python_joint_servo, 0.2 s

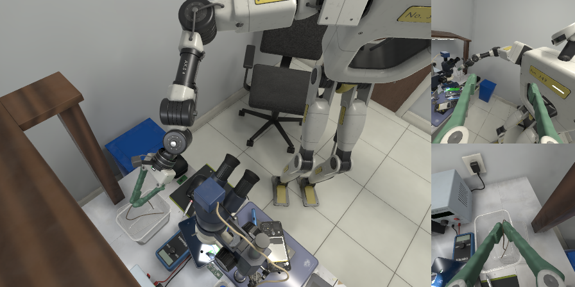R joints 29 79 -34 80 -23 -32 -63, 498 -846 151, 46 -53 -71, -75 -66 1, 0. L joints 93 35 -41 104 -64 53 -105, 416 48 634, -50 -85 -16, -87 48 12, 124. Torso joints 515. Camera 856 -642 960, -59 5 -81, 0 100 5
right.servo_j([0.500, 1.384, -0.601, 1.399, -0.407, -0.565, -1.091])
right.gripper.move(0.000)
left.servo_j([1.628, 0.616, -0.713, 1.820, -1.112, 0.921, -1.835])
left.gripper.move(0.124)
torso.move(0.515)

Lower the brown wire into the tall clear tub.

right.servo_j([0.528, 1.328, -0.607, 1.360, -0.400, -0.575, -1.137])
